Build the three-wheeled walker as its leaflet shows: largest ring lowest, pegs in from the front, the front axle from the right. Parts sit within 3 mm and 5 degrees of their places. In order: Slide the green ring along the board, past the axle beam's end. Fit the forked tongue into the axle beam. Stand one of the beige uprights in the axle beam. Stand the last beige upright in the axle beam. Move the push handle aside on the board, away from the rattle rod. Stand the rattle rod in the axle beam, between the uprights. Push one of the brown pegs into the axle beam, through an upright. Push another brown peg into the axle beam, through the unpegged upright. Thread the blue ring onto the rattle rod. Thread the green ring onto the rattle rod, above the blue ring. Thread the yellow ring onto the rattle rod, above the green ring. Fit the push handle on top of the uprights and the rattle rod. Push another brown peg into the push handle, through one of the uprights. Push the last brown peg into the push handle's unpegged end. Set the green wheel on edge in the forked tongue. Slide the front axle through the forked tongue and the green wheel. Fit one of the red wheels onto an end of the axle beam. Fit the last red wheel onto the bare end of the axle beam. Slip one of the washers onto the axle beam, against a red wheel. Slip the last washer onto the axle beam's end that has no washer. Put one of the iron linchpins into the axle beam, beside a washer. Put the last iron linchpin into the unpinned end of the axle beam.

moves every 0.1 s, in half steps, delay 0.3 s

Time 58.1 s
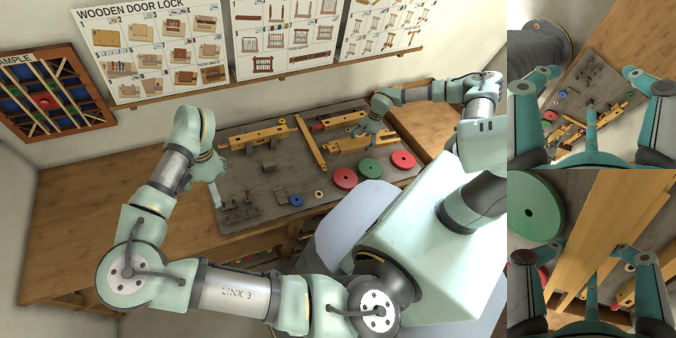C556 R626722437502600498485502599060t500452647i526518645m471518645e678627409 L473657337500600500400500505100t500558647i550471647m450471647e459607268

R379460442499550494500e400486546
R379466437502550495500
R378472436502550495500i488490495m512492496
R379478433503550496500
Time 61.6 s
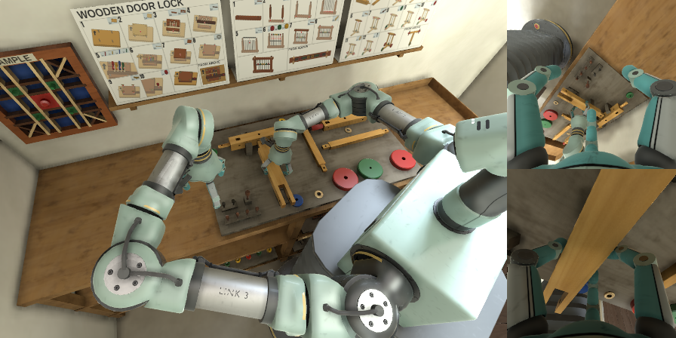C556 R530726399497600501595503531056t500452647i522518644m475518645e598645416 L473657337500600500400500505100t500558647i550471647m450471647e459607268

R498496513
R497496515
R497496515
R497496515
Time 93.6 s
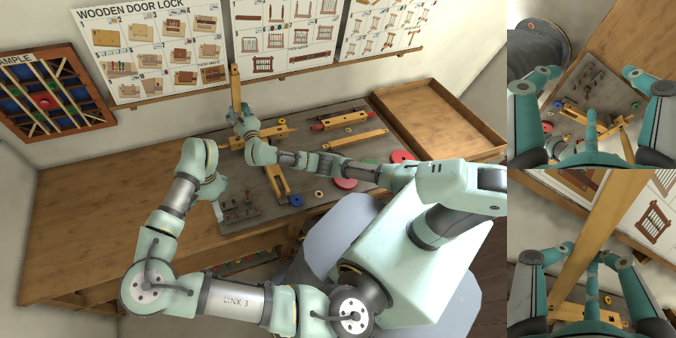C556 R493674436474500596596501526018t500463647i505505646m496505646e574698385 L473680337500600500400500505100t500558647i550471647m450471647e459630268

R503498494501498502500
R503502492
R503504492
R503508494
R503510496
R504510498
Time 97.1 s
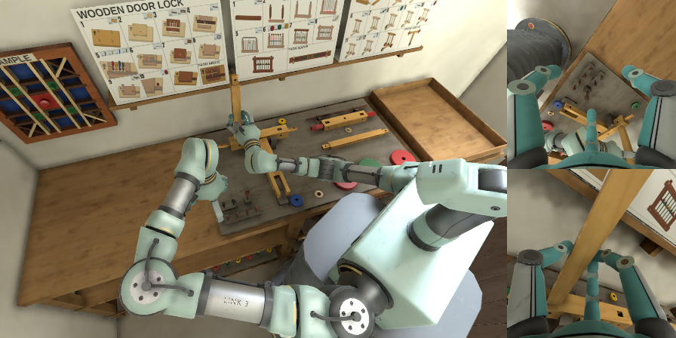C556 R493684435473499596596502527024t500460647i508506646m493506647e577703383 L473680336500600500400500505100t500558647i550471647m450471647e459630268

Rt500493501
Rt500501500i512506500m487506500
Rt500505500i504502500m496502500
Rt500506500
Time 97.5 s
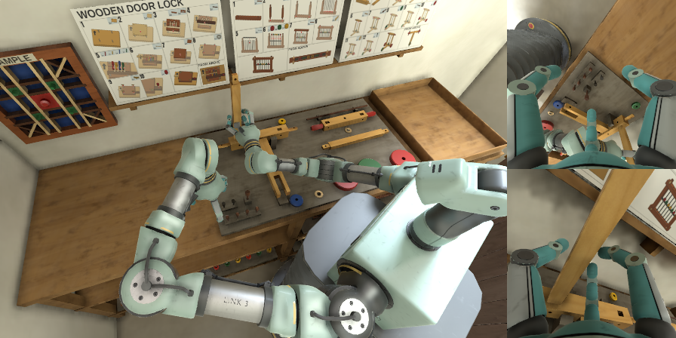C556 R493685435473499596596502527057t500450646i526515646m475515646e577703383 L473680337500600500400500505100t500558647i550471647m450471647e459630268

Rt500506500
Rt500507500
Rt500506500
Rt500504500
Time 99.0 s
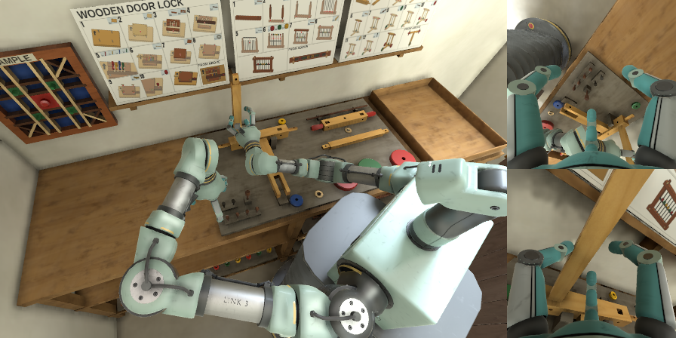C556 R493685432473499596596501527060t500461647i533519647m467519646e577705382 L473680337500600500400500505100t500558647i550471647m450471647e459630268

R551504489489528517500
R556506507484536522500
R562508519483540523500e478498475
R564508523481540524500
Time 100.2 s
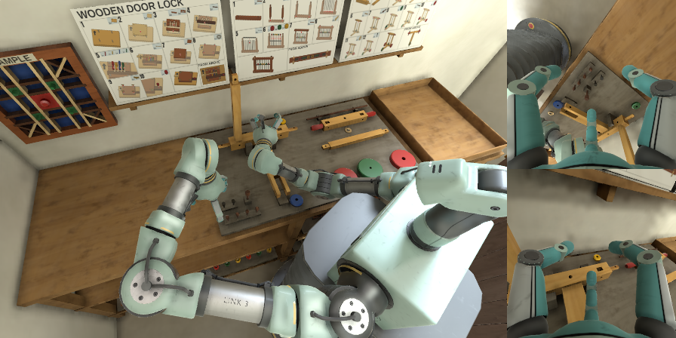C556 R523688433517523596591534476060t500462647i533519647m467519646e573711368 L473680337500600500400500505100t500558647i550471647m450471647e459630268

R613496526477530533500e499500498
R618498526475530534500e496500497
R622498526473528535500e495496498
R627500526472526533500
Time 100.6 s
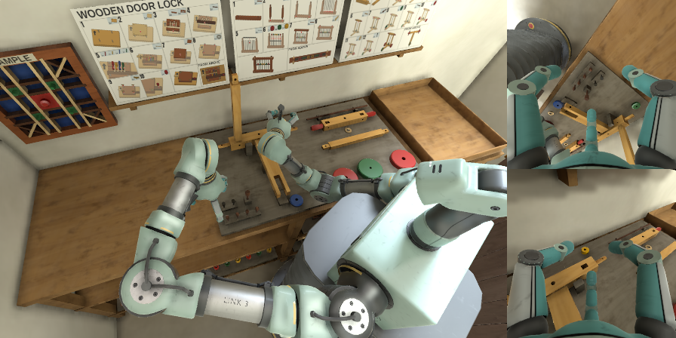C556 R539688437528539588578545456060t500462647i533519647m467519646e573711367 L473680337500600500400500505100t500558647i550471647m450471647e459630268

R631502526470524534500
R636506526470522534500
R640510526468520533500
R642514525468518533500
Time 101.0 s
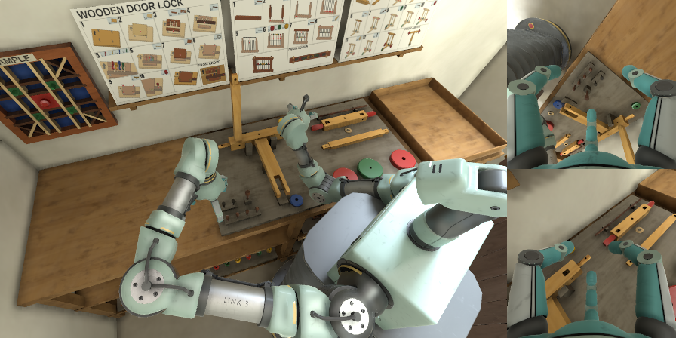C556 R559689441531557576561550438060t500462647i533519647m467519646e572711366 L473680337500600500400500505100t500558647i550471647m450471647e459630268

R644520524465516532500
R644526524464514530500
R644534524461512529500
R641542523459510526500e504432584
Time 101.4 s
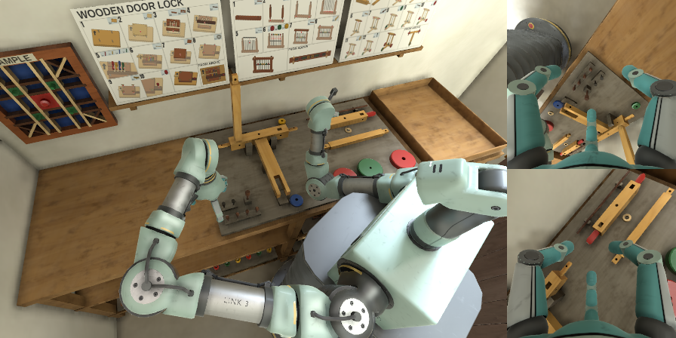C556 R581692445525575561545547424060t500462647i533519647m467519646e568705369 L473680337500600500400500505100t500558647i550471647m450471647e459630268

R638554522457508525500e515428592
R633564520456504523500e525424595
R626574520455502522500e532422594
R619582519456500519500e550438591
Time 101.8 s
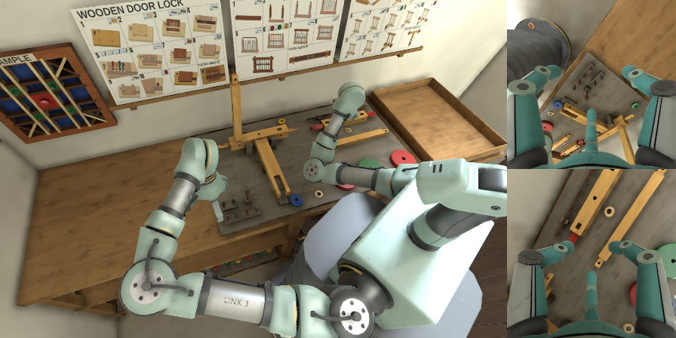C556 R603699448516590542534535413060t500462647i533519647m467519646e567694381 L473680337500600500400500505100t500558647i550471647m450471647e459630268

R607588518457498516500e573464586
R597590517457498513500
R579576513464498510500
R558558508473498505500
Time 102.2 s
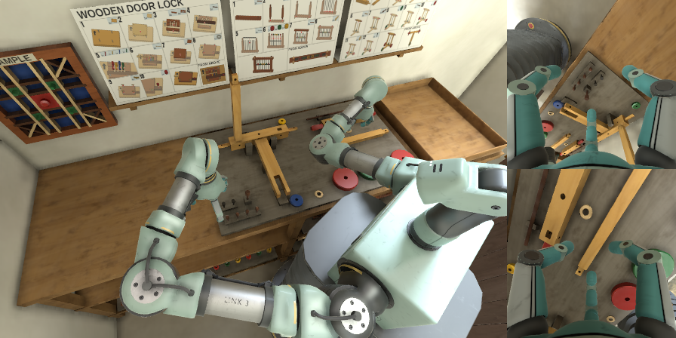C556 R622712451505598518530515406060t500462647i533519647m467519646e574683397 L473680337500600500400500505100t500558647i550471647m450471647e459630268

R534532505486498503500
R516514501
hold
hold
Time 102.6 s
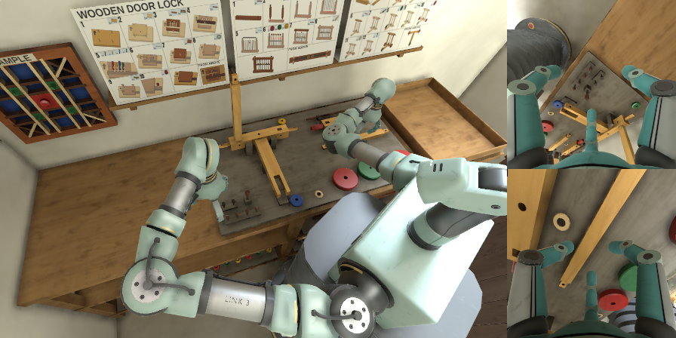C556 R632723453500600500531500405060t500462647i533519647m467519646e585683405 L473680337500600500400500505100t500558647i550471647m450471647e459630268

hold
hold
hold
hold
R499498498
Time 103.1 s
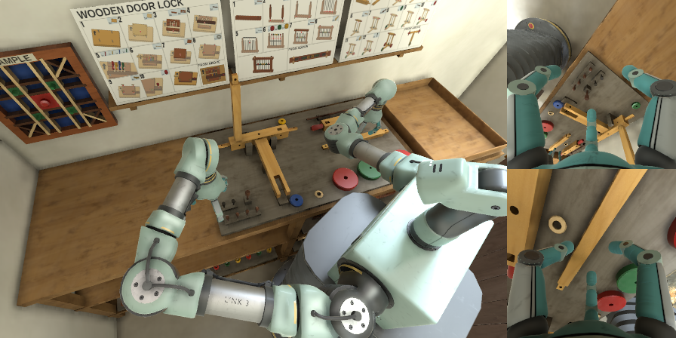C556 R633724453500600500532500405060t500462647i533519647m467519646e586683405 L473680337500600500400500505100t500558647i550471647m450471647e459630268

R498498496
hold
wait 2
R501510497
R501524497
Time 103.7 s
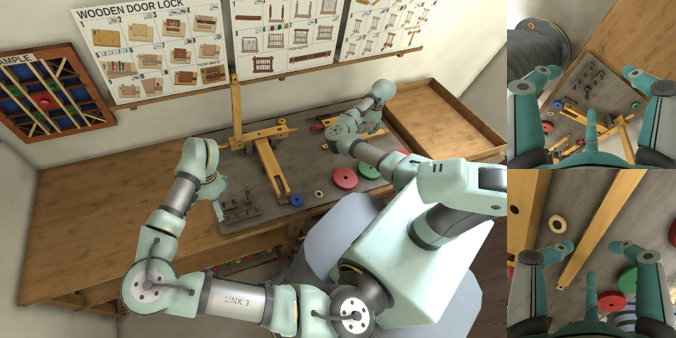C556 R633724453500600500532500405060t500462647i533519647m467519646e586683405 L473680337500600500400500505100t500558647i550471647m450471647e459630268

R501542497
R501552497
R501556497500502500500
R501552497
R501542497
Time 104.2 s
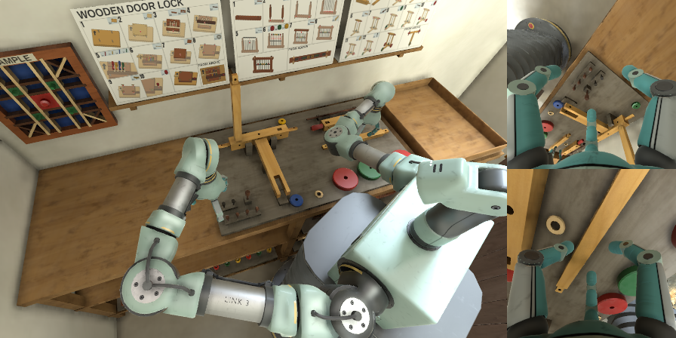C556 R633728453500600500532500405060t500462647i533519647m467519646e587688403 L473680337500600500400500505100t500558647i550471647m450471647e459630268

R501530497
R501516497
hold
hold
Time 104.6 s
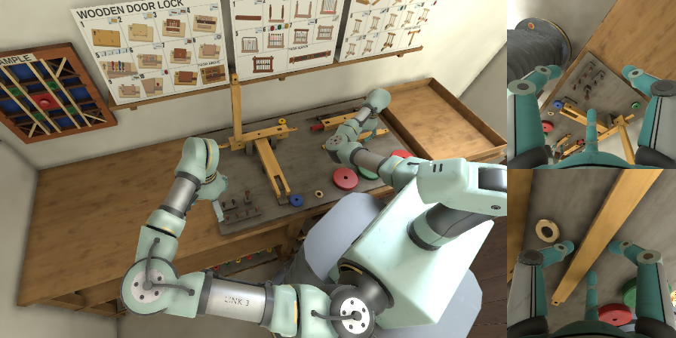C556 R633737453500600500531499405060t500462647i533519647m467519646e590695400 L473680337500600500400500505100t500558647i550471647m450471647e459630268

Rt500505500i497498500m503498501
Ri496498500
Rt500505500i496498500m504498500
Rt500505500i496498500m505497500
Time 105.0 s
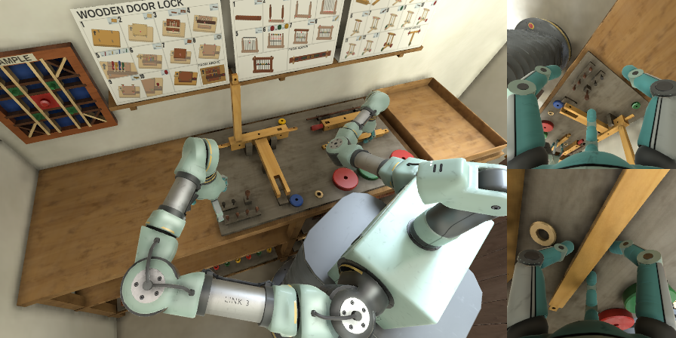C556 R633738453500600500531500405059t500462647i532519647m467519646e590696399 L473680337500600500400500505100t500558647i550471647m450471647e459630268

Rt500505500i496497500m505497500
Rt500506500i496497500m505497500
Rt500501500i496497500m505497500
Ri501500500m505497499
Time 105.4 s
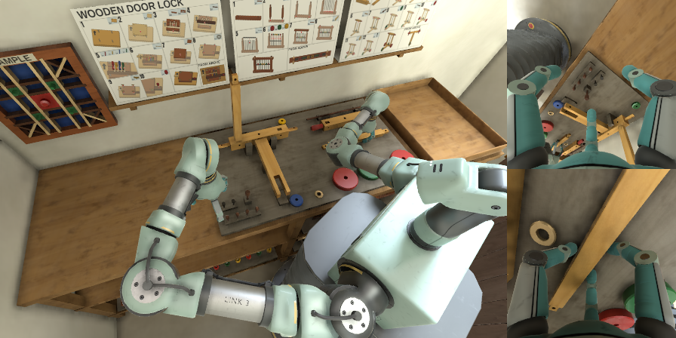C556 R633738453500600500531500405047t500469647i528516646m472516647e590696399 L473680337500600500400500505100t500558647i550471647m450471647e459630268

Rt500500499i501500500m505496499
Rm505496499
Rm505496500
hold
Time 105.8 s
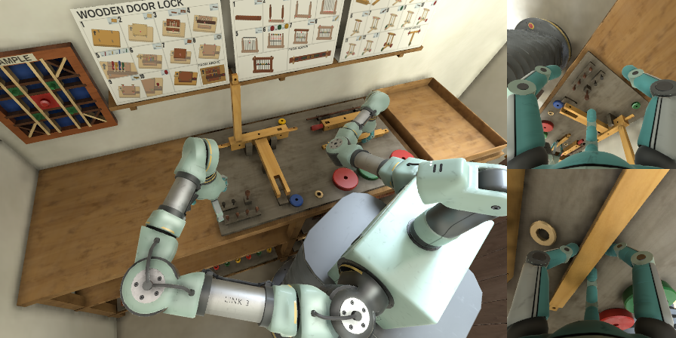C556 R633738453500600500531500405043t500469647i526515647m477515647e590696399 L473680337500600500400500505100t500558647i550471647m450471647e459630268

Rt500506498i493496498m506495497
Rt500518494i479488491m519487489
Rt500527488i469482482m529481479
Rt500531485i473482482m527479479
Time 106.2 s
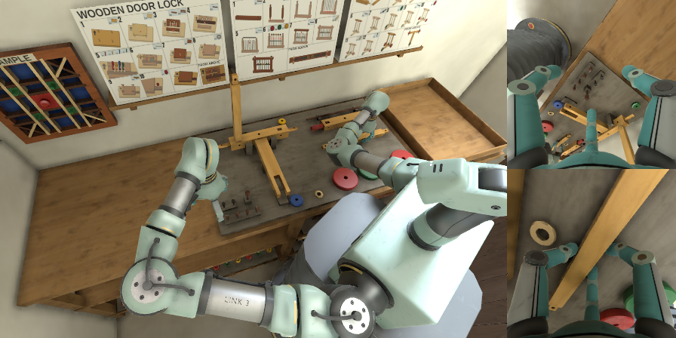C556 R633738453500600500531500405041t500468647i526515647m480513648e590696399 L473680337500600500400500505100t500558647i550471647m450471647e459630268

Rt500532485i480483484m521480482
Ri484483487m517481485
hold
Ri484483486m516480484
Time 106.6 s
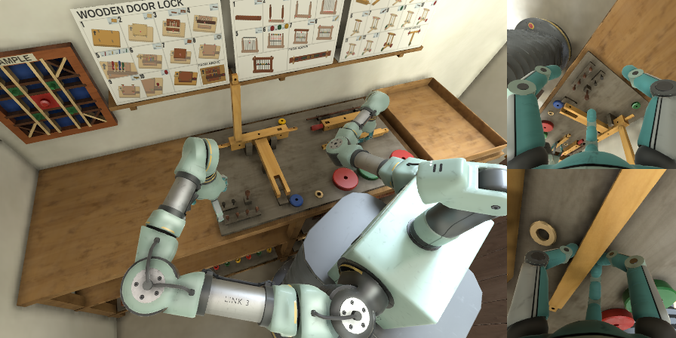C556 R633739453500600500531500405021t500470647i507511640m496511641e590696399 L473680337500600500400500505100t500558647i550471647m450471647e459630268

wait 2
R501494497e506502499 L501494497
R501482497e506490499 L501482497e500486504
R502464499e506472499 L501464497e500468504
R502444499e501450502 L502444499e501450506
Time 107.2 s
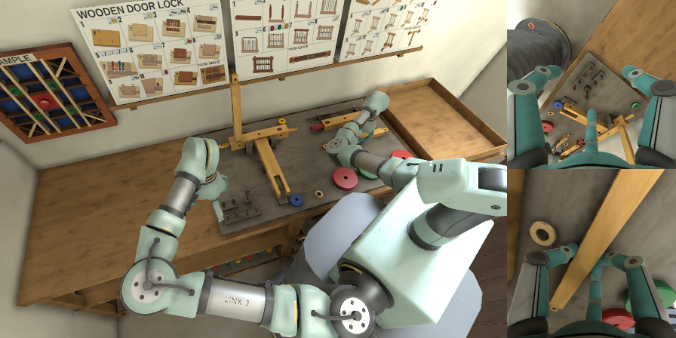C556 R633738453500600500531500405021t500470647i507512641m496512641e591696399 L473680337500600500400500505100t500558647i550471647m450471647e459630268

R502428499e498436505 L502430499e501438506
R501428497e497436504 L504432498e501438506
R501432497e499438503 L503436496e500440504
R501438497e500442500 L501442497e500444504
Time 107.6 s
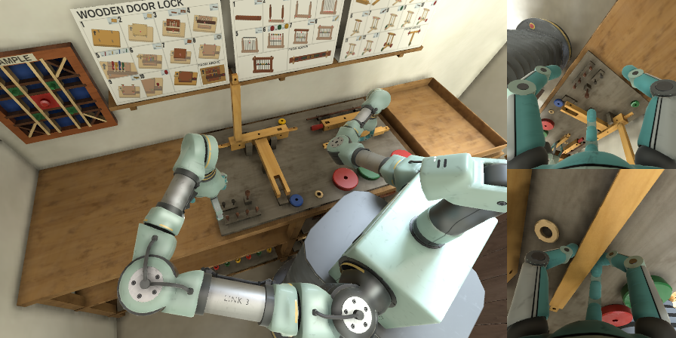C556 R633733453500600500531500405021t500470647i507512641m496512641e591690400 L473674337500600500400500505100t500558647i550471647m450471647e459623268

R501440497e502444499 L501442497e500444504
R501440497m516479484e502444499 L501442497e500444504
R501446497e505450497 L501448497e500448504
R501460497e508462494 L501460497e498460505
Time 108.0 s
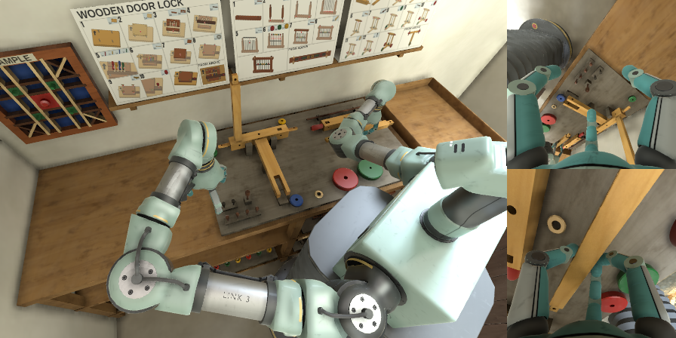C556 R633722453500600500531500405021t500470647i507512641m496512641e590680400 L473664337500600500400500505100t500558647i550471647m450471647e459613268

Re508482494
hold
Rm515478484
hold
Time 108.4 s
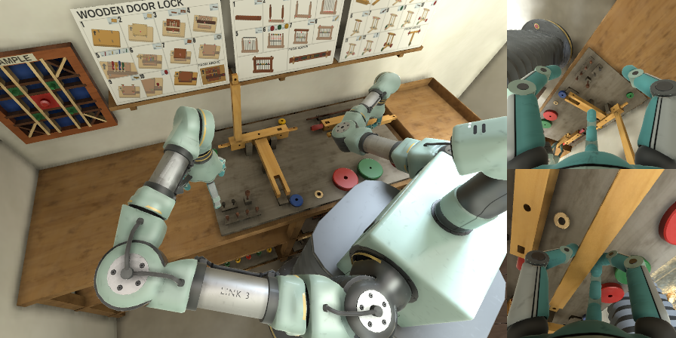C556 R633715453500600500531500405021t500470647i507512641m496512641e591673399 L473656337500600500400500505100t500558647i550471647m450471647e459606268

hold
hold
R503478496504502500500
R505458497509504500500
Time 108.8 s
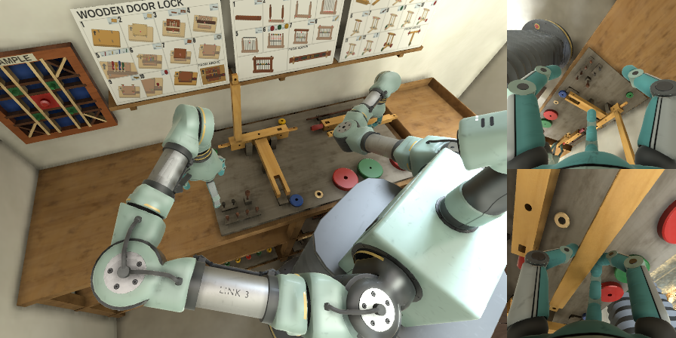C556 R633715453500600500531500405021t500470647i507512641m496512641e591673399 L473656337500600500400500505100t500558647i550471647m450471647e459606268

R510424497519508497500
R512394498526512493500
R510368497533516489500
R504356495536516488500
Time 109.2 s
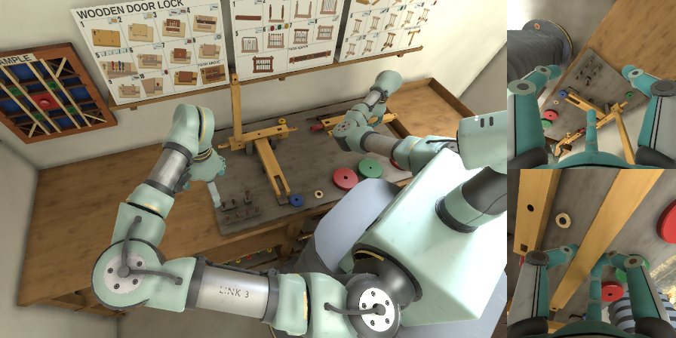C556 R633712453501600502530502405021t500470647i507512641m496512641e589671400 L473656337500600500400500505100t500558647i550471647m450471647e459606268

R489354492541514483500m514477484
R476356488542514480500e446478474
R457366487541510474500
R440376484540506472500
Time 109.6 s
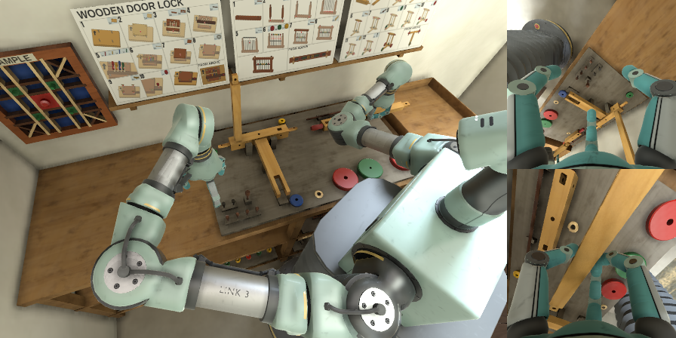C556 R634692453507598520523518404021t500470647i507512641m496512641e581662400 L473656337500600500400500505100t500558647i550471647m450471647e459606268

R425394483538502469500
R411408481536498465500
R401424480535494463500
R392438480532490463500
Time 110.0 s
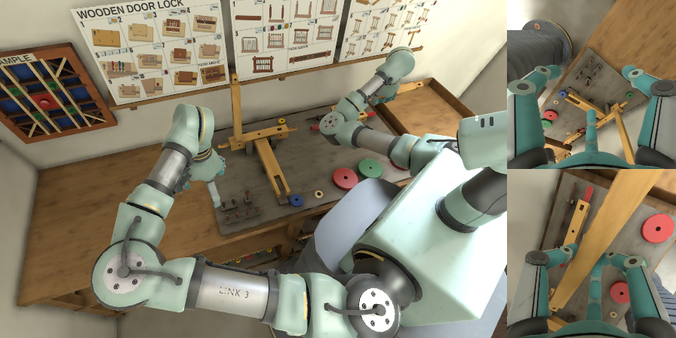C556 R628671452522589541522536409021t500470647i507511641m496512641e572663393 L473656337500600500400500505100t500558647i550471647m450471647e459606268

R388452480530484462500
R387466483527482461500
R388476485525478462500
R391486485525476462500m514476483e528570447
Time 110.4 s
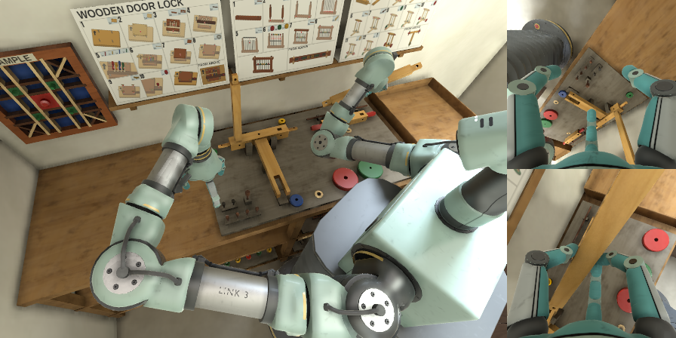C556 R612658450537573557533547418021t500470647i507511641m496512641e567672380 L473656337500600500400500505100t500558647i550471647m450471647e459606268

R391494487523472463500e537566455
R394500488522470464500e545562465
R400506490520468465500
R405510491519468467500
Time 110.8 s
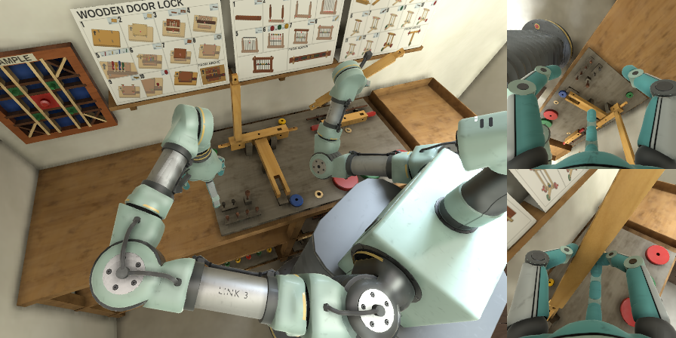C556 R594654447543556571552549430021t500470647i507511641m496511641e570683370 L473656337500600500400500505100t500558647i550471647m450471647e459606268

R409516494519466467500
R414518496519464467500
R419522497518462470500
R425524499518462470500
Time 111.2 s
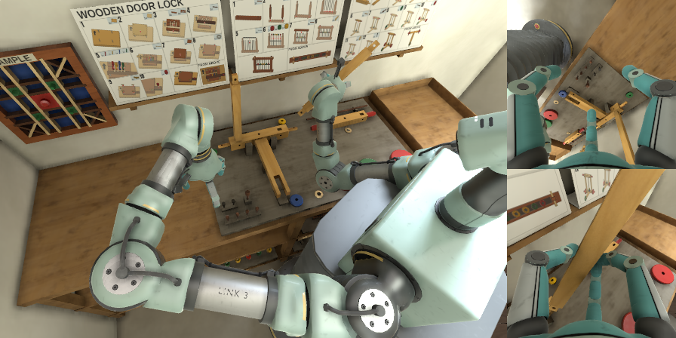C556 R577655446539539583572543446021t500470647i507511641m496511641e578691365 L473656337500600500400500505100t500558647i550471647m450471647e459606268

R429526503517460473500m513475483
R435526505517460473500
R440528507516458474500
R443530508516458474500
